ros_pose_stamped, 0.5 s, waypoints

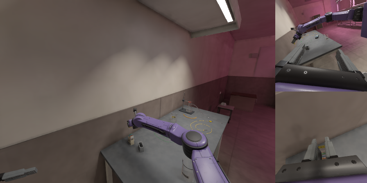R 758 -496 1033, 80 -17 -57, -21 -98 0, 24. L 518 58 1124, -25 -97 -7, -86 26 -43, 94. Base. Camera 124 -58 1487, 76 -61 -23, -63 -78 0
right_pose: {position: {x: 0.7576, y: -0.4955, z: 1.0327}, orientation: {x: 0.881, y: -0.094, z: 0.461, w: 0.048}}
right_gripper: {position: 0.0243}
left_pose: {position: {x: 0.5178, y: 0.0583, z: 1.1236}, orientation: {x: 0.307, y: -0.664, z: 0.527, w: 0.433}}
left_gripper: {position: 0.0940}
base: {forward: 0.0000, left: 0.0000, turn_left: 0.000}

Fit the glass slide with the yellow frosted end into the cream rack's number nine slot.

right_pose: {position: {x: 0.7637, y: -0.4951, z: 0.9988}, orientation: {x: 0.880, y: -0.086, z: 0.464, w: 0.046}}
right_gripper: {position: 0.0216}
left_pose: {position: {x: 0.5168, y: 0.0581, z: 1.1243}, orientation: {x: 0.306, y: -0.664, z: 0.527, w: 0.433}}
base: {forward: 0.0001, left: 0.0000, turn_left: 0.000}
